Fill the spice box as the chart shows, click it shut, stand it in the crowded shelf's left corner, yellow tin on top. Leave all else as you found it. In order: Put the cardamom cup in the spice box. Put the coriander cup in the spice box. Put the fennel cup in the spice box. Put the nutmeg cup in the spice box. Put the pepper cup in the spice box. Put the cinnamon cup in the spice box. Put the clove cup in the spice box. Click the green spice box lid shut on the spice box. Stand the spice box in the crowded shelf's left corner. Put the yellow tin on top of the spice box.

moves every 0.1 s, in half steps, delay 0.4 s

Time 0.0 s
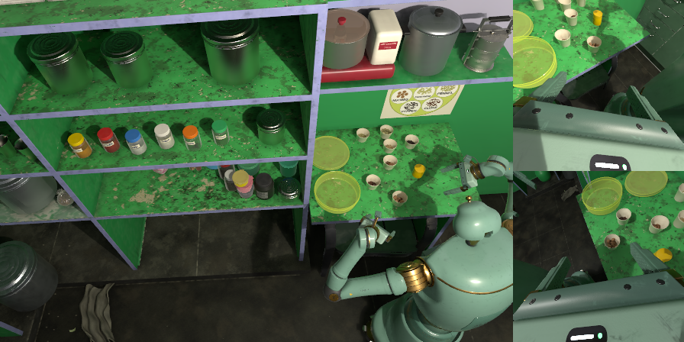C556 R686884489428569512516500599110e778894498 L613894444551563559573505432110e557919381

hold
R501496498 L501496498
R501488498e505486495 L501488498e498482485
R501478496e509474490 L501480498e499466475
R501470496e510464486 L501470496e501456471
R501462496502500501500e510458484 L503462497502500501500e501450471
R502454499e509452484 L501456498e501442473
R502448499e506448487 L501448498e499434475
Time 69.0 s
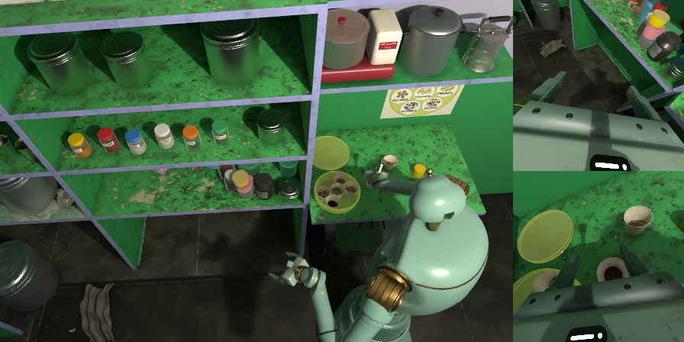C556 R625927539508563578599500490075e689891475 L501912409437557553564500577110e553885309

R576500551
R558500538
R537500524
hold
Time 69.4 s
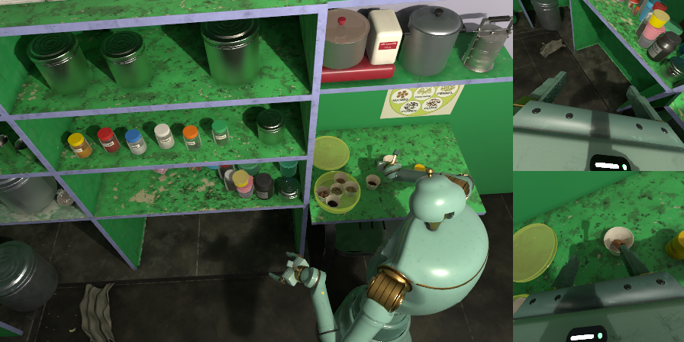C556 R644928552507564577600500490075e703878481 L501912409437557553564500577110e553885309

R504498501
hold
hold
hold
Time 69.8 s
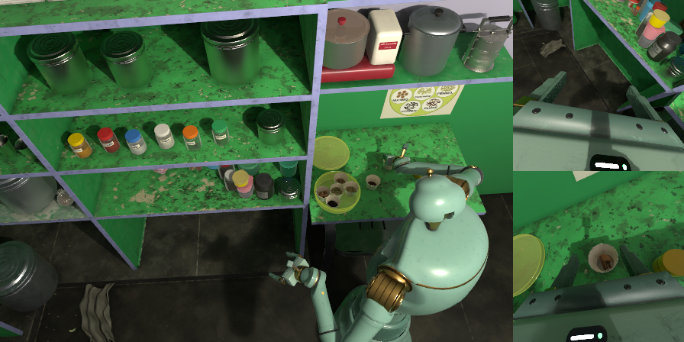C556 R654928559508564576599500489075e710869485 L501912409437557553564500577110e553885310

R500518506500500500519
R503536513
R504544517
R502546517
R502542515
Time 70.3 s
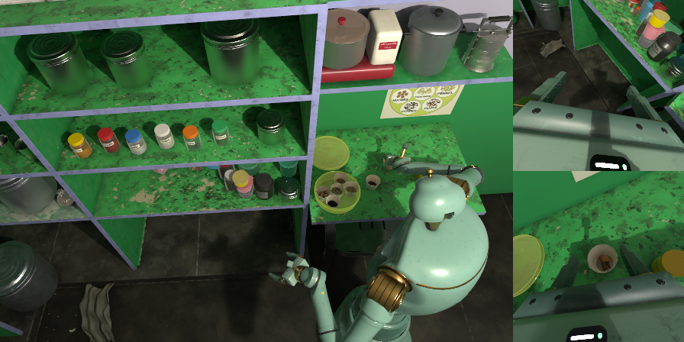C556 R655928559508564576599500489075e711868485 L501912409437557553564500577110e553885310

R503536513
R502520509
hold
hold
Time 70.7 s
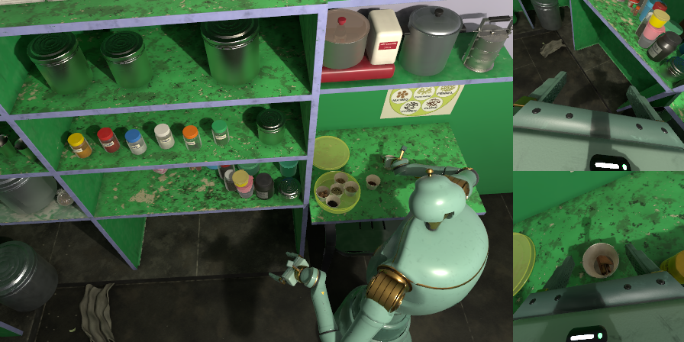C556 R655936562508564576599500489094e707872485 L501912409437557552564500577110e553885310

R501500498
R501500498500500500471
hold
hold
hold
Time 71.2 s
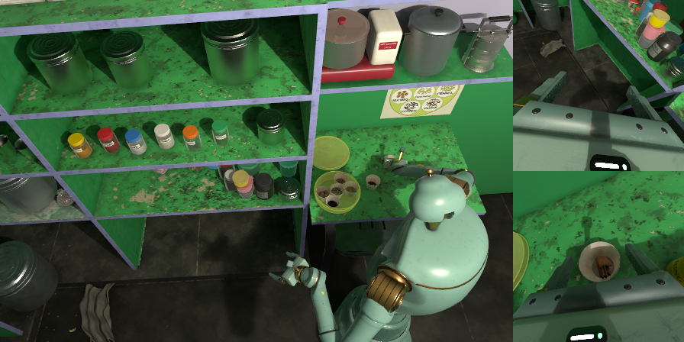C556 R656941564508564576599500490094e705874485 L501912409437557553564500577110e553885310

hold
R500500500500500500494
hold
hold
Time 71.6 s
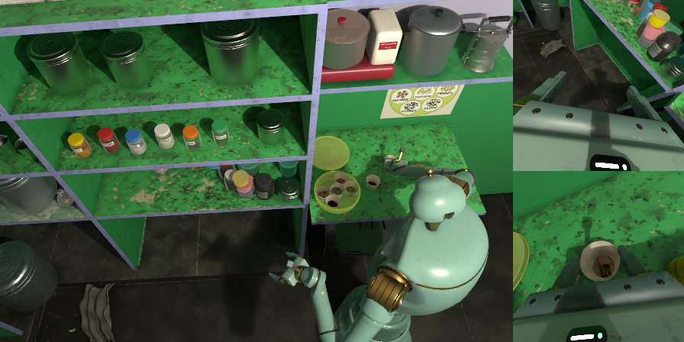C556 R656942564508564576599500490070e705874485 L501912409437557553564500577110e553885310

R500470500
R500440500
R496412499
R487402495500498500500
R458418479500488500500
R429444465501478498500
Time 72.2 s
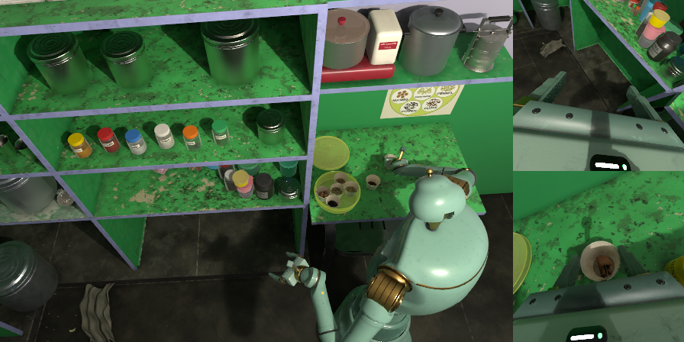C556 R656937564508564576599500490069e705873485 L501912409437557552564500577110e553885310

R408474456501474498500
R399494451500472500500
R396502448499470502500
R396504446499470502500
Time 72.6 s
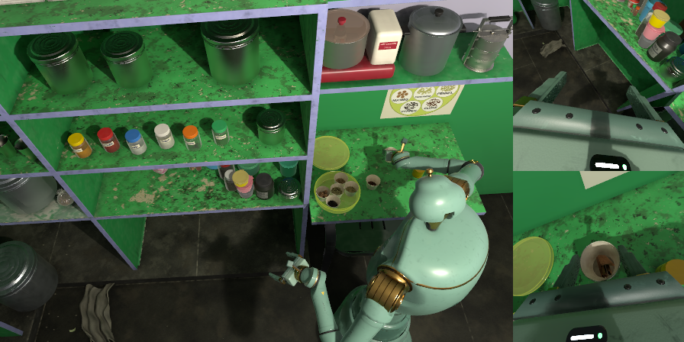C556 R650920561504564576600500495069e710864489 L501912409437557553564500577110e553885310

R397504444499470502500
R398504447500470500500
R396504446500470500500
R397506444499470502500
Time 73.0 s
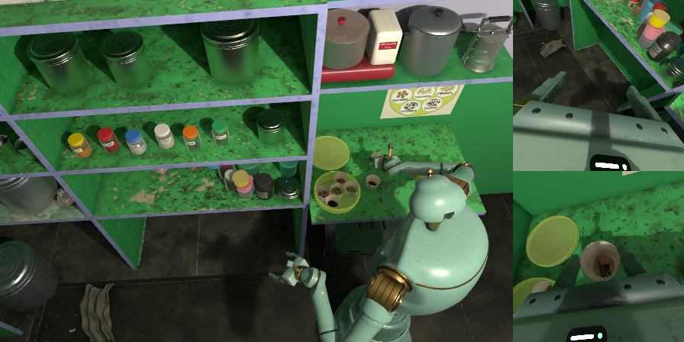C556 R628919551489564576599500515069e705870490 L501912409437557552564500577110e553885310

R399506445499470502500e446534492
R399504445499470502500
R397504444499470502500
R402504448500470500500
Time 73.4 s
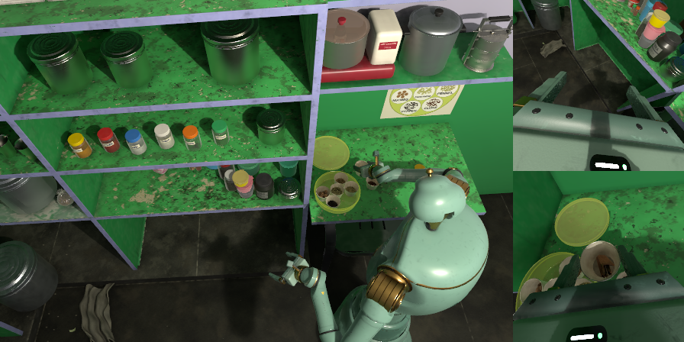C556 R607920539473564572593499536069e694878490 L501912409437557552564500577110e553885310

R420504457500476500500
R443502467499482502500
R470500482
R489500493
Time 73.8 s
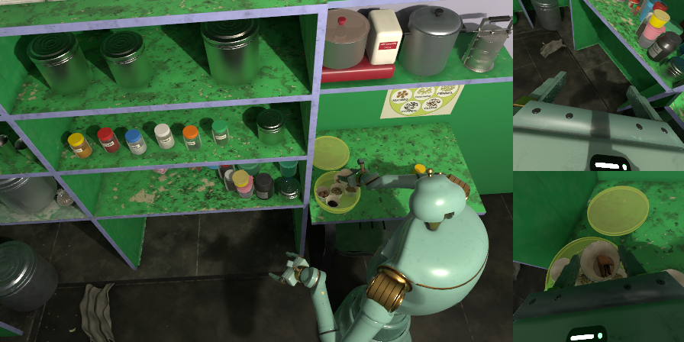C556 R585921527458564564584500555069e682884488 L501912409437557552564500577110e553885310

hold
hold
hold
hold
